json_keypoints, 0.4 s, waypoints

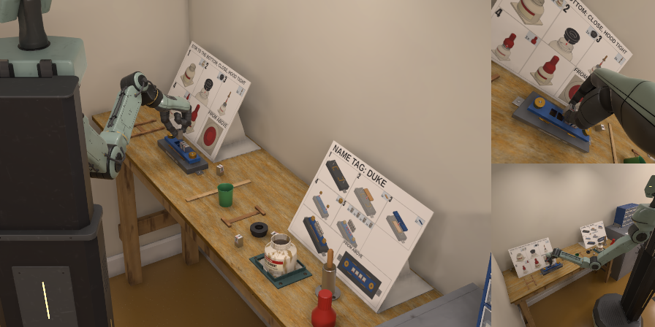R 765 -234 100, 6 -12 -99, 48 -87 14, 5, tips 20 38 148, 21 70 150, 9 54 76, -13 52 68. Base. Camera -1559 -460 1366, 86 0 -52, 0 -100 0
{"arm": {"points": [757.6, -219.7, 218.7, 758.9, -223.7, 98.2, 770.8, -245.2, 101.6], "thumb": [19.7, 38.3, 148.3], "index": [21.4, 70.2, 150.1], "middle": [8.5, 54.3, 75.8], "ring": [-13.4, 52.1, 67.7]}, "base": [0.0, 0.0, 0.000]}

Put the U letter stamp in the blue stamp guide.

{"arm": {"points": [754.4, -214.8, 218.0, 760.4, -225.6, 98.2, 769.7, -242.9, 101.9], "thumb": [22.1, 53.1, 144.1], "index": [23.2, 56.6, 145.5], "middle": [8.5, 53.5, 76.3]}}
